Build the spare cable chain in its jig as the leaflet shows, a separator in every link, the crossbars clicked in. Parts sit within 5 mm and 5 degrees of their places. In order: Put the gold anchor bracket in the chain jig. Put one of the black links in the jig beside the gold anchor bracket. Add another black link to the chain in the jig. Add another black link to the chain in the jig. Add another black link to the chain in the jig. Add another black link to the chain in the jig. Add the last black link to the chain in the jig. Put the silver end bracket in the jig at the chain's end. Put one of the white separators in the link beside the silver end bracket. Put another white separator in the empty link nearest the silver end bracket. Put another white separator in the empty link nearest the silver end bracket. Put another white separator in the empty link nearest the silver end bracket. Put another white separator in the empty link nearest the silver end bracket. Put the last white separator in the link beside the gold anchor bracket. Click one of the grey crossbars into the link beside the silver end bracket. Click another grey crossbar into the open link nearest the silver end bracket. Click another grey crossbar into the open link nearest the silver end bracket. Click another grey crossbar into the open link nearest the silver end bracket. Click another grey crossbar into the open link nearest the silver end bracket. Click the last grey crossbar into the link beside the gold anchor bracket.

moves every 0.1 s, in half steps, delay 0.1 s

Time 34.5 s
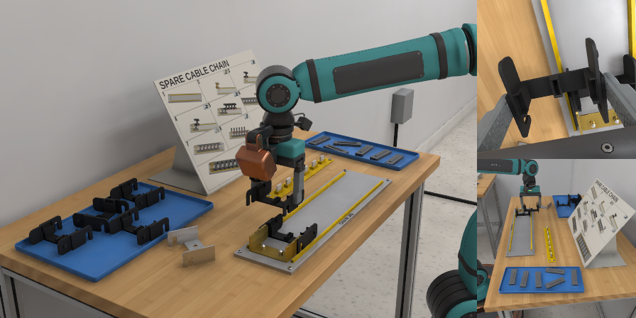C522 R522645558499600500582500443093

R555516482
R528514491
hold
hold
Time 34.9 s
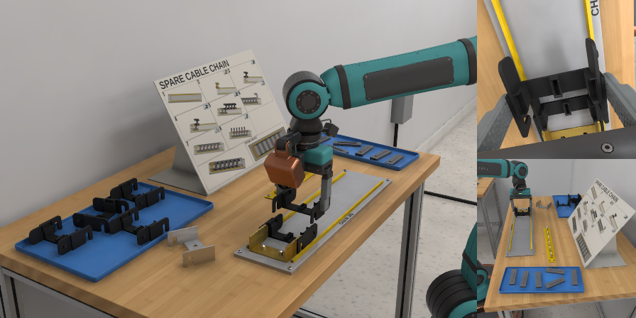C522 R533648554499600500583501444093

hold
R502500499
R501504497
R501516497
R501528497500498500500
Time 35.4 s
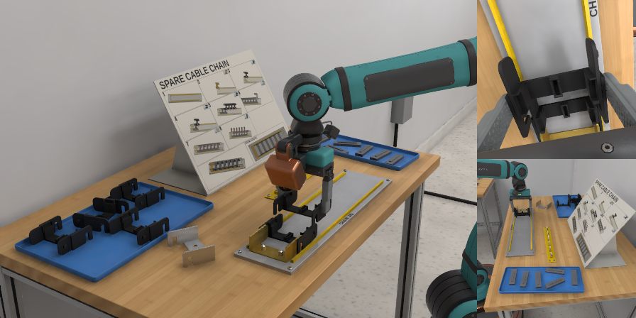C522 R533649554500600500583500444093

R502538499
R502542499
R502538499
R502530499
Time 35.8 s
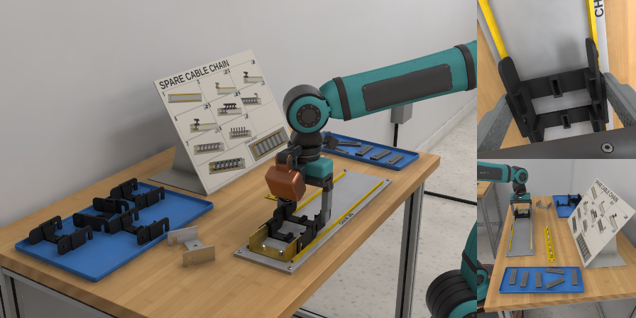C522 R533655554500600500583500445093

R502516499
hold
hold
R502504499500500500510
R502504499500500500508
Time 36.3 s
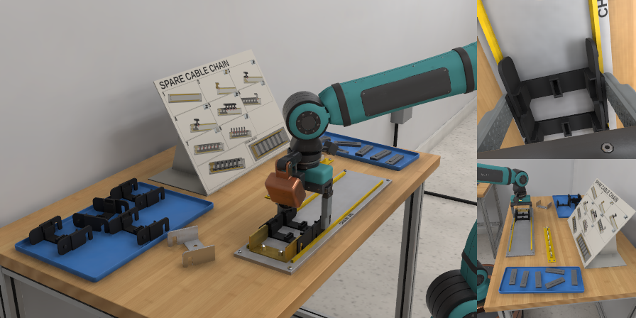C522 R533658554500600500583500445093

hold
hold
R502496499
R502486499
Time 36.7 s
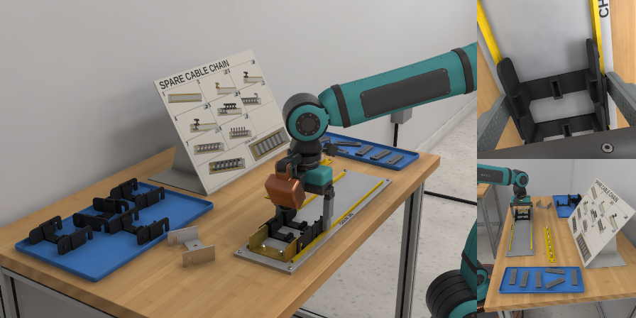C522 R533659554500600500583500445101

R502472499
R502456499
R494444499
R467442498
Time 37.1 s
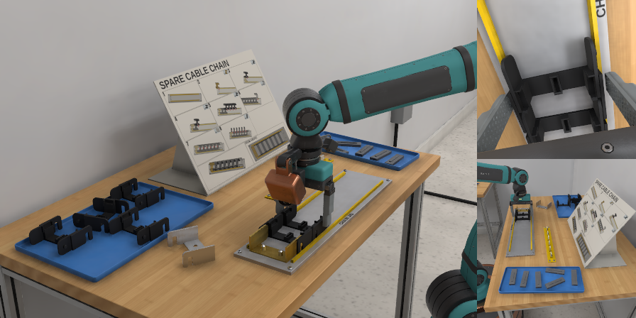C522 R534655554500600500583500445101

R434450498
R400468497500502500500
R379484498
R372494499
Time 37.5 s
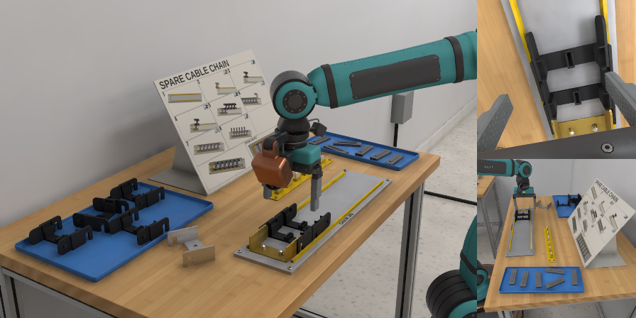C522 R525647554500600500583500445101

R371498498500502500500
R374498498
R374498499501502502500
R372498500501502502500
